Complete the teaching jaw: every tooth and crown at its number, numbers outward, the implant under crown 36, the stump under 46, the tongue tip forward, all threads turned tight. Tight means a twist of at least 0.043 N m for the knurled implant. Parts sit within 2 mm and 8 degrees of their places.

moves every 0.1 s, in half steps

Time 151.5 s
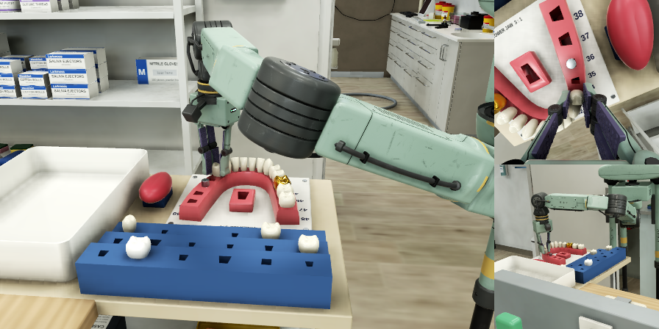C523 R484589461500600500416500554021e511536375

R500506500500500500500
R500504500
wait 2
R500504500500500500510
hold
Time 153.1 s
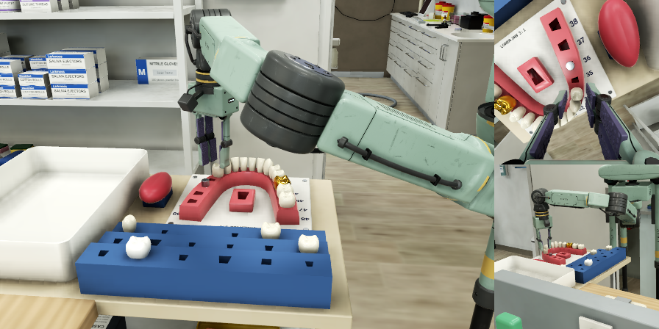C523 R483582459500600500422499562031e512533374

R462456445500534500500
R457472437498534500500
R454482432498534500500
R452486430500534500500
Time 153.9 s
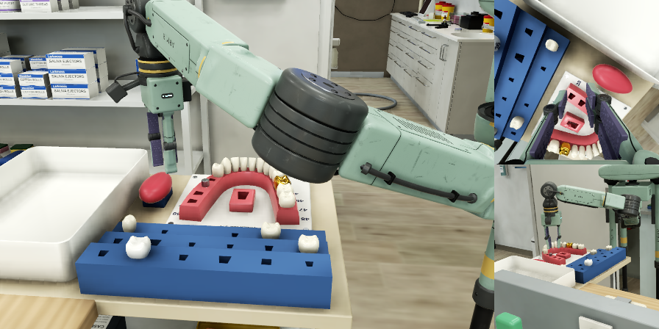C523 R463573430500600500463500593031e515537360

R456510432500534502500
R454518432500536502500
R459530441500534500500
R467540452500534500500
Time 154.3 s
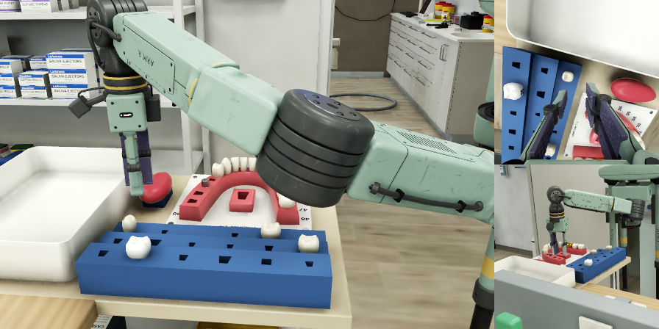C523 R454577416500600501489499599031e516541355

R479544469498536502500
R489536487498532502500
R498522498500520500500
R500506500
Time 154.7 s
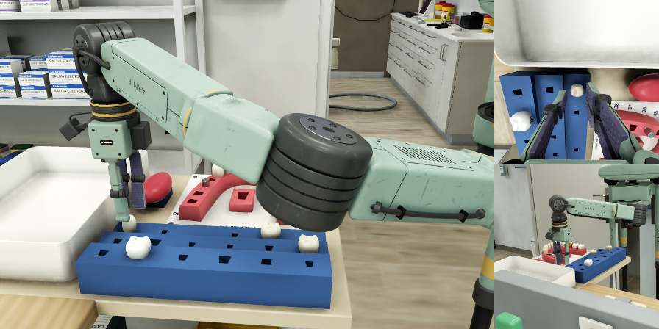C523 R451585411500600500511500599031e515546352

hold
hold
R500504504
R499506506
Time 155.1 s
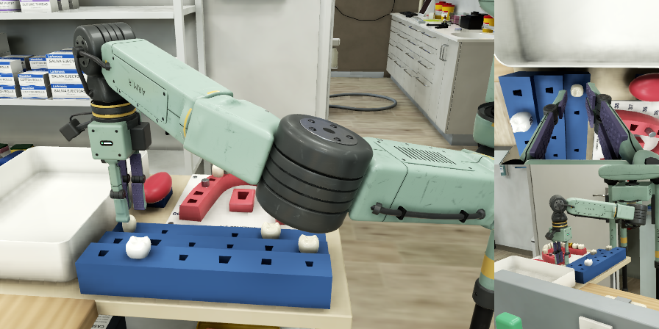C523 R451585412500600500511500599031e515546352

R499512506
R500516502
R500520500e499518494
R500522498
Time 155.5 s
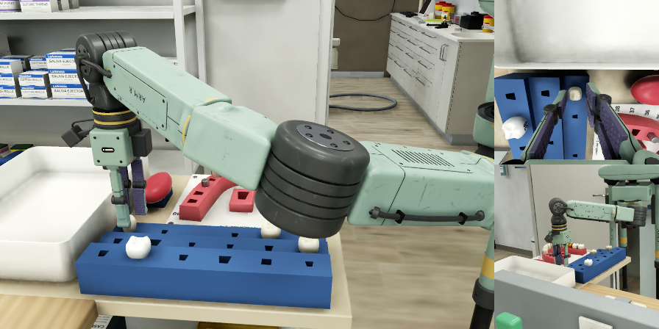C523 R451588412500600500511500599031e515548352

R500518500
R500512500500500500485
R500506498
hold
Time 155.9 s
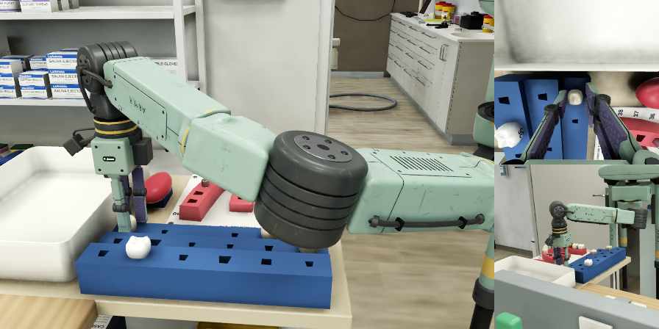C523 R451591412500600500511500599026e515550352

hold
hold
hold
hold
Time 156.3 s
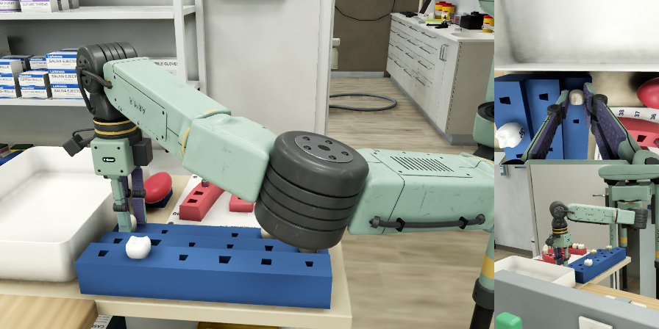C523 R451591412500600500511500599022e515550351

R500478500
R500456502500498500500
R502438502500490500500
R504432504500482500500
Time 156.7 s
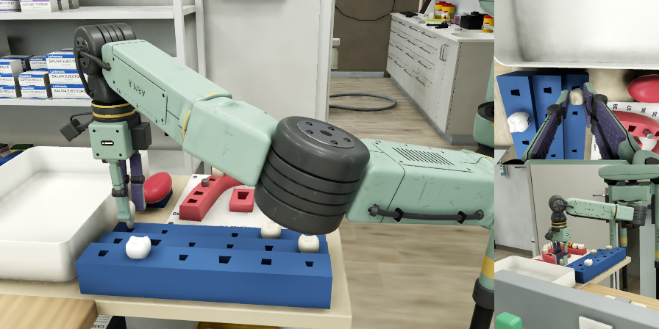C523 R451583412500600500508500600022e515546353

R511434513500472500500
R517446524500466500500
R526460537500466500500
R533476546500466500500
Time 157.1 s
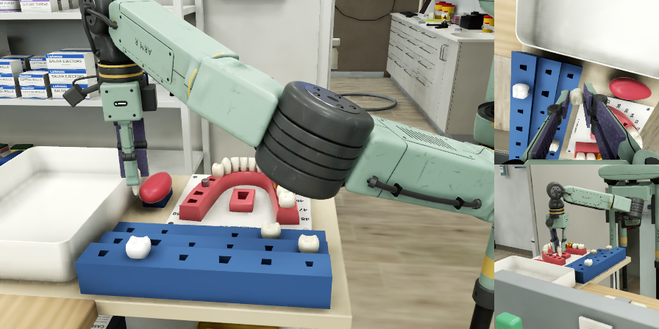C523 R454571417500600500484500599022e516538357

R534486550498464500500
R536494551500466500500
R538500553500466500500
R538504553500464498500
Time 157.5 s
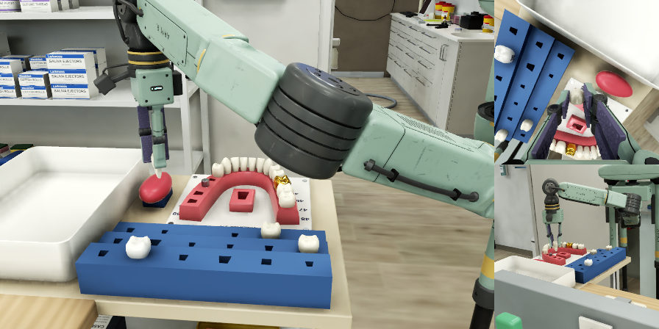C523 R463569428499600499459500591022e516535361

R536508553502464498500
R536512553502466500500
R536512551500464500500
R536514551500464500500
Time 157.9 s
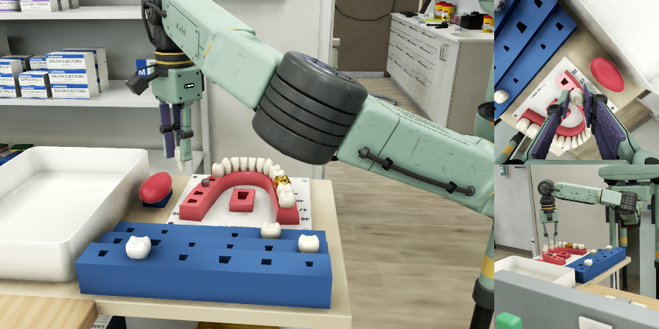C523 R471572440500600500436500577022e515532365

R536518551500466500500e493500521
R534520550502466500500
R533524548502466498500
R531528544500466498500
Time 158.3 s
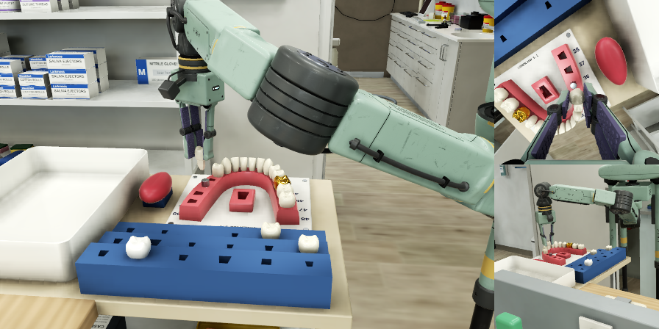C523 R478576451500600500418500557022e514532370

R523532531500468500500
R510530515500474500500
R504518504502486500500
hold
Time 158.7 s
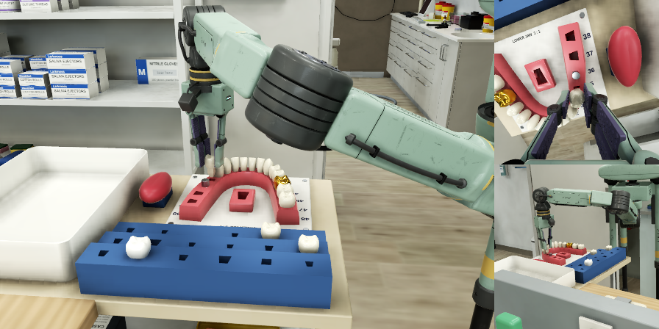C523 R481582455500600500409500541022e513532372

hold
hold
R498512500
R498524502
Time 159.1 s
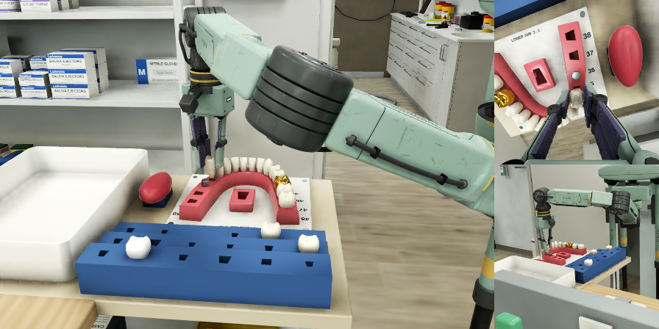C523 R481583455500600500409500541022e513532371

R500528502
R502526500
R500520500
R498512500
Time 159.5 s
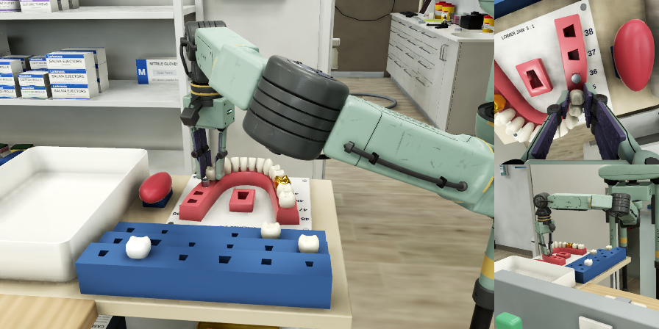C523 R481589455500600500409500541022e512535371

R500506500
hold
hold
R500504500498500498511
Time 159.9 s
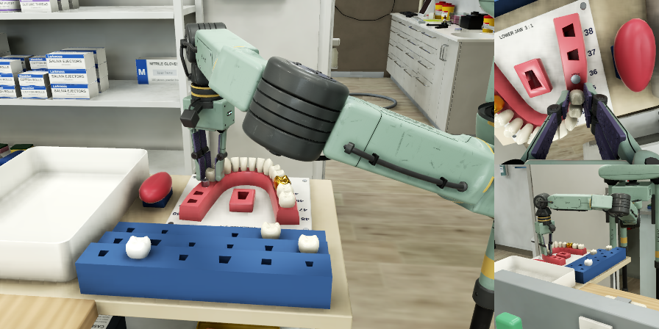C523 R481589455499600500409499541022e512535371

hold
R500504500500500500500
R500500500
hold
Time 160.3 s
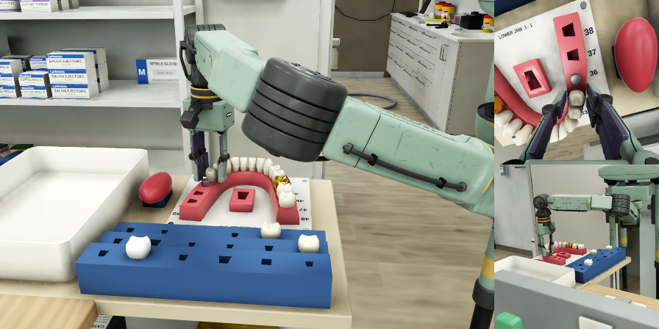C523 R481589455500600500409500541033e512535371

hold
hold
hold
R498476496500512500500
R497454490500524500506
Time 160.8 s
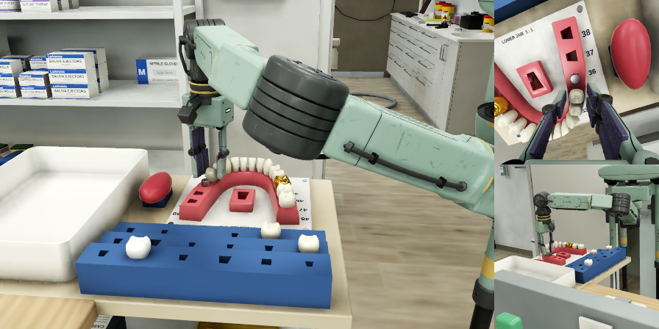C523 R481586455500600500412500547033e513534371

R492442469500532500500
R484442444500536500500
R477452423500538500500
R476470417500538500500
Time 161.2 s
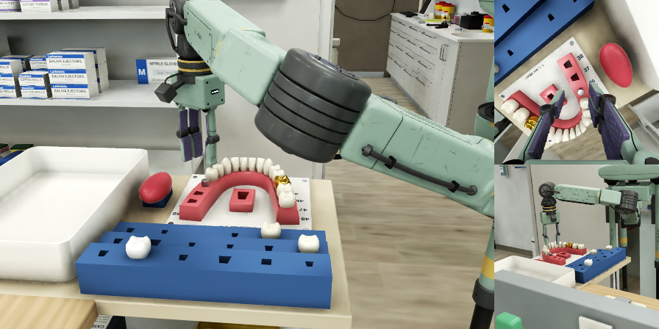C523 R477575442500600501428499569039e516532363

R474482412498536500500
R474488408498536500500e514520447
R474492410498538500500
R473498406498538500500
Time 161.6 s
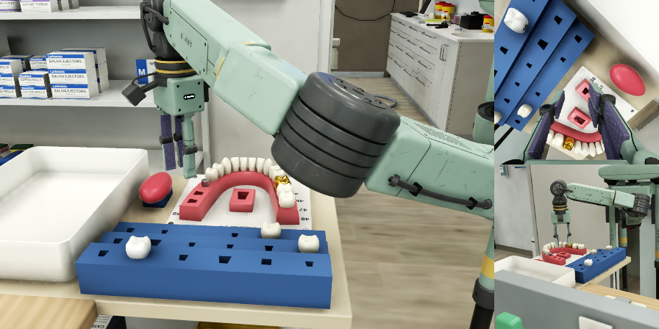C523 R471572422500600500450500587039e520536351

R472500408500536500500
R472502408500536500500
R472506408498538500500
R474510408498538500500e531498461
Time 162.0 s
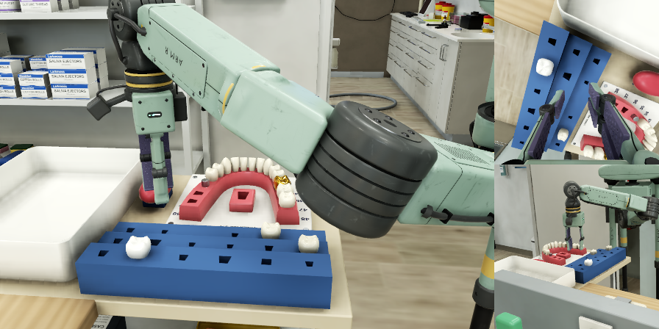C523 R466573404500600500473500596039e525540341

R476514417500538500500e530496465
R477518423500538500500
R482526444498538500500
R488530462498534500500e510512483
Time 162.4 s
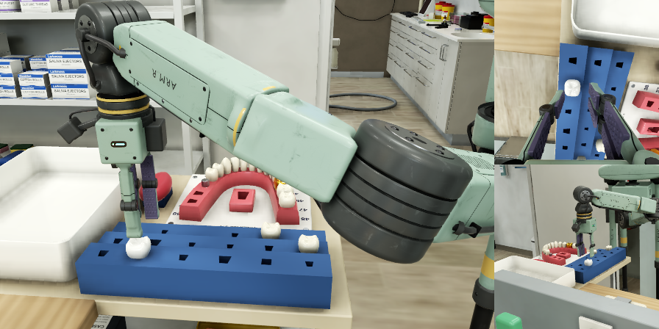C523 R461577387500600500501500600039e529542334

R496518485500522502500e507502491
R500504496e504496496
hold
hold
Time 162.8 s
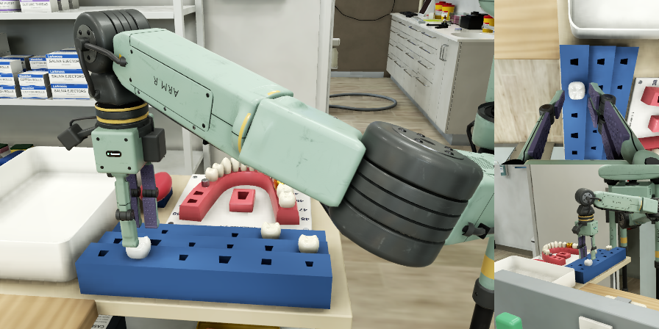C523 R461579385500600500511500599039e531542333

R498510502500494500500
R498520502500490500500
R498524502
R500524500
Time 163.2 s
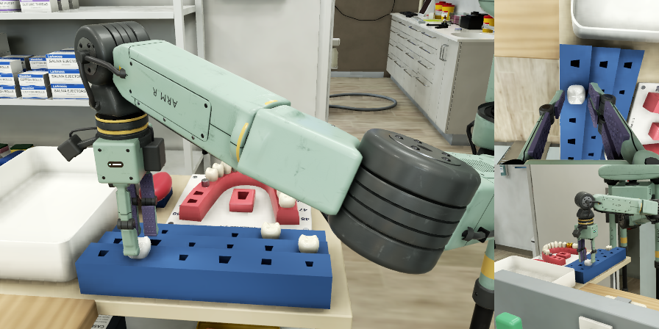C523 R460583386500600500507500600039e530543332

R500518500
R500510500
R500504500
hold
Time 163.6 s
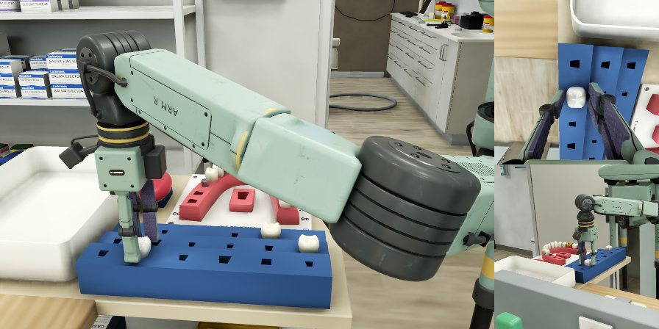C523 R460585386500600500507500600039e530545332

R500500500500500500482
hold
hold
hold
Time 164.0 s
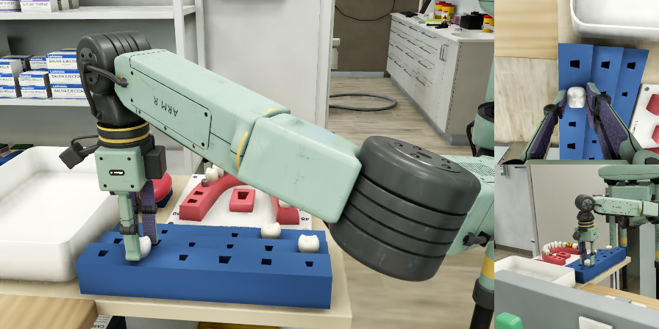C523 R460585386500600500507500600030e530545332

hold
hold
hold
hold
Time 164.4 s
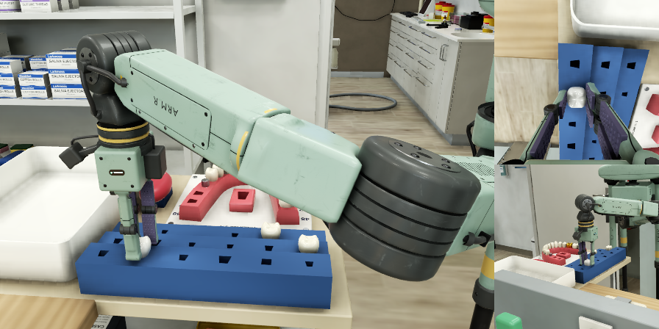C523 R460585386500600500507500600029e530545332

R503482510500490500500
R507466523500478500500
R513466542500470500500
R517478558500464498500
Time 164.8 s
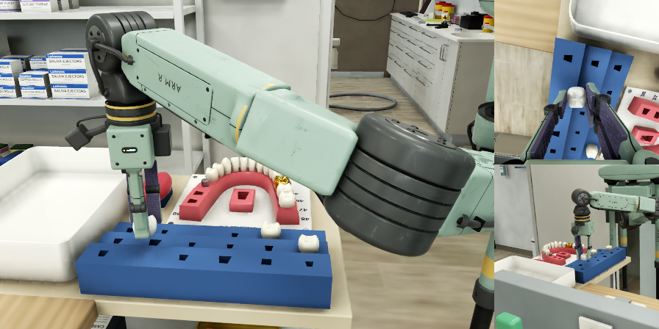C523 R462580391500600500492500600029e530541334

R518484567500462498500
R520488571500462500500
R520492569500462500500
R520494569500462500500
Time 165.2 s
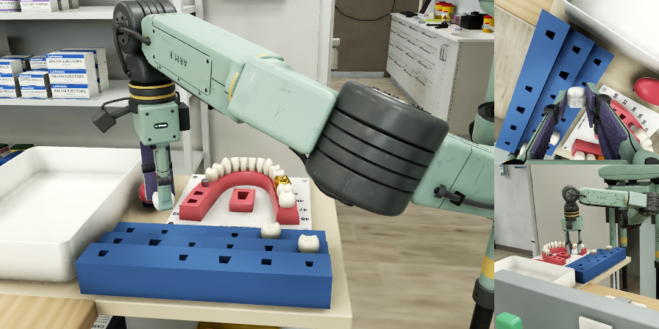C523 R467577408500600500460500592029e527535341

R518496569500464500500
R520498571502464500500
R520498569502462500500
R520500567500462500500e481490538
